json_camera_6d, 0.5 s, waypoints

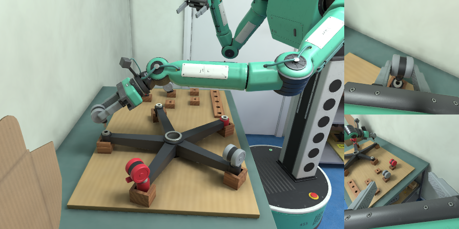R 78 -501 1325, -62 70 -35, -74 -38 55, 110. L -209 -10 808, -83 56 2, -29 -46 84, 41. Base. Camera 537, 1 -88 -48
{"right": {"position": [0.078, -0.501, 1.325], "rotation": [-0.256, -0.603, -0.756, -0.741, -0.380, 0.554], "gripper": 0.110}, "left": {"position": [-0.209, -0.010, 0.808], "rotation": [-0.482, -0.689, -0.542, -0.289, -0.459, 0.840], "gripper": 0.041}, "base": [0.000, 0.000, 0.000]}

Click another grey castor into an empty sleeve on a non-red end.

{"right": {"position": [0.078, -0.501, 1.325], "rotation": [-0.256, -0.603, -0.756, -0.741, -0.380, 0.554], "gripper": 0.110}, "left": {"position": [-0.208, 0.000, 0.815], "rotation": [-0.484, -0.683, -0.547, -0.289, -0.465, 0.837], "gripper": 0.030}, "base": [0.000, 0.000, 0.000]}
